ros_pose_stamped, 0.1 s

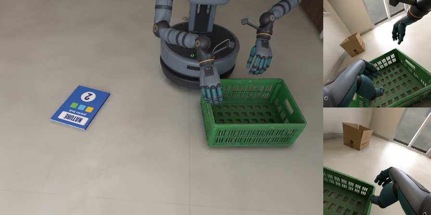R 506 51 268, 11 33 -94, 99 1 12, 36, tips 15 22 124, 21 72 126, 4 73 126, -12 73 122, -27 75 109. L 313 211 273, 15 -22 -96, -99 -9 -13, 36, tips 15 -22 124, 21 -72 125, 4 -73 125, -12 -73 122, -27 -75 109. Camera 1215 -133 954, -68 -4 -74, -8 100 1
right_pose: {position: {x: 0.5056, y: 0.0508, z: 0.2676}, orientation: {x: -0.684, y: -0.707, z: -0.161, w: 0.077}}
right_gripper: {position: 0.0359}
right_thumb: {thumb_x: 0.0152, thumb_y: 0.0216, thumb_z: 0.1244}
right_index: {index_x: 0.0210, index_y: 0.0724, index_z: 0.1257}
right_middle: {middle_x: 0.0040, middle_y: 0.0726, middle_z: 0.1257}
right_ring: {ring_x: -0.0124, ring_y: 0.0732, ring_z: 0.1217}
right_little: {little_x: -0.0274, little_y: 0.0753, little_z: 0.1092}
left_pose: {position: {x: 0.3134, y: 0.2109, z: 0.2728}, orientation: {x: 0.727, y: -0.674, z: 0.130, w: 0.032}}
left_gripper: {position: 0.0355}
left_thumb: {thumb_x: 0.0152, thumb_y: -0.0218, thumb_z: 0.1244}
left_index: {index_x: 0.0210, index_y: -0.0721, index_z: 0.1255}
left_middle: {middle_x: 0.0041, middle_y: -0.0725, middle_z: 0.1252}
left_ring: {ring_x: -0.0124, ring_y: -0.0731, ring_z: 0.1217}
left_little: {little_x: -0.0271, little_y: -0.0746, little_z: 0.1093}

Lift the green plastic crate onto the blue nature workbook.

right_pose: {position: {x: 0.5207, y: 0.0892, z: 0.2702}, orientation: {x: -0.681, y: -0.705, z: -0.181, w: 0.083}}
right_gripper: {position: 0.0361}
right_thumb: {thumb_x: 0.0147, thumb_y: 0.0210, thumb_z: 0.1250}
right_index: {index_x: 0.0209, index_y: 0.0726, index_z: 0.1258}
right_middle: {middle_x: 0.0041, middle_y: 0.0728, middle_z: 0.1257}
right_ring: {ring_x: -0.0125, ring_y: 0.0731, ring_z: 0.1218}
right_little: {little_x: -0.0273, little_y: 0.0751, little_z: 0.1092}
left_pose: {position: {x: 0.3011, y: 0.2321, z: 0.2735}, orientation: {x: 0.730, y: -0.664, z: 0.159, w: 0.042}}
left_gripper: {position: 0.0357}
left_thumb: {thumb_x: 0.0152, thumb_y: -0.0215, thumb_z: 0.1245}
left_index: {index_x: 0.0209, index_y: -0.0713, index_z: 0.1256}
left_middle: {middle_x: 0.0041, middle_y: -0.0720, middle_z: 0.1253}
left_ring: {ring_x: -0.0125, ring_y: -0.0730, ring_z: 0.1217}
left_little: {little_x: -0.0272, little_y: -0.0744, little_z: 0.1093}
